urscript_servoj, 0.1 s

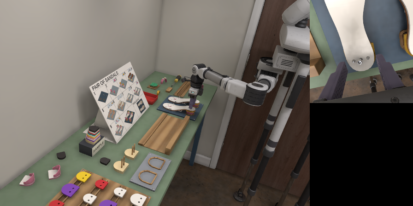R joints -86 95 90 125 -95 -86 -38, 601 152 70, 0 -2 -100, -1 -100 2, 49. Torso joints 600. Base. Camera 373 1486 761, 29 -83 -47, -92 -38 11
servoj([-1.5046, 1.6559, 1.5767, 2.1870, -1.6517, -1.5040, -0.6695])
rq_move(141)
set_torso([0.600])
set_base([0.000, 0.000, 0.0000])

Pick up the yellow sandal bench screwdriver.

servoj([-1.4695, 1.6648, 1.5505, 2.1810, -1.6749, -1.5215, -0.6305])
